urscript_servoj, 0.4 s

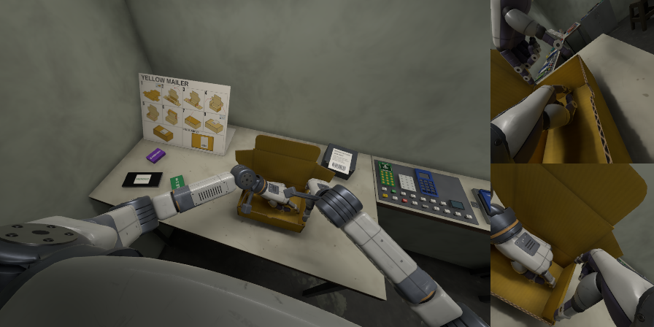R joints 24 29 -51 122 10 -88 56, 457 -81 959, 0 5 -100, 100 5 0, 71, tips 15 -12 123, 15 104 124, 6 44 74, -10 40 66, -22 39 59. L joints 26 26 -53 90 71 -48 -48, 459 -8 856, 4 -23 -97, -18 96 -23, 0, tips 32 -78 94, 29 -110 121, 5 -40 64, -10 -38 59, -22 -37 54. Torso joints 829. Head 18 52. Camera 120 23 1533, 59 19 -79, 31 -95 0
servoj([0.4212, 0.5132, -0.8956, 2.1341, 0.1699, -1.5309, 0.9804]) # right
rq_move(67) # right
set_thumb([0.015, -0.012, 0.123]) # right
set_index([0.015, 0.104, 0.124]) # right
set_middle([0.006, 0.044, 0.074]) # right
set_ring([-0.010, 0.040, 0.066]) # right
set_little([-0.022, 0.039, 0.059]) # right
servoj([0.4505, 0.4514, -0.9214, 1.5721, 1.2343, -0.8355, -0.8342]) # left
rq_move(255) # left
set_thumb([0.032, -0.078, 0.094]) # left
set_index([0.029, -0.110, 0.121]) # left
set_middle([0.005, -0.040, 0.064]) # left
set_ring([-0.010, -0.038, 0.059]) # left
set_little([-0.022, -0.037, 0.054]) # left
set_torso([0.829])
set_head([0.3153, 0.9085])

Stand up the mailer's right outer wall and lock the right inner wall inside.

servoj([0.4089, 0.5261, -0.8653, 2.1462, 0.1976, -1.5102, 0.9934]) # right
set_index([0.015, 0.107, 0.123]) # right
set_middle([0.007, 0.044, 0.074]) # right
set_ring([-0.010, 0.041, 0.066]) # right
set_little([-0.021, 0.039, 0.059]) # right
servoj([0.4699, 0.4675, -0.9205, 1.5900, 1.2366, -0.8727, -0.8182]) # left
rq_move(254) # left
set_index([0.026, -0.102, 0.123]) # left
set_ring([-0.010, -0.038, 0.058]) # left
